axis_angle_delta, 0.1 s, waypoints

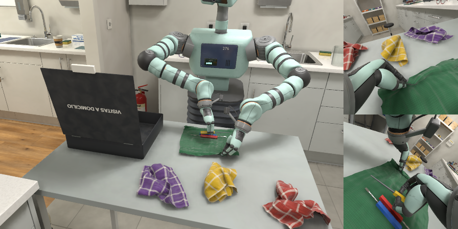R 492 6 34, -2 14 -99, 99 17 0, 3, tips 15 27 90, 16 47 92, 6 38 54. L 613 63 19, -9 -52 -85, -98 -12 17, 0, tips 8 -35 105, 14 -42 105, 5 -38 53. Base. Camera 1502 36 598, -88 -18 -43, -20 98 1

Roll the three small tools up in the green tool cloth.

right position: -1.1 -0.2 0.0; rotation: -0.01 0.01 -1.00 10.2; gripper: 0.0; thumb: 0.1 0.4 -0.2; index: 0.1 -0.4 -0.2; middle: 0.0 0.0 0.0
left position: 0.0 0.0 0.0; rotation: -0.89 0.42 0.20 0.3; thumb: 0.6 -1.5 -0.6; index: 0.3 1.4 -0.6; middle: 0.0 0.0 0.0
base: 0.0 0.0 0.0
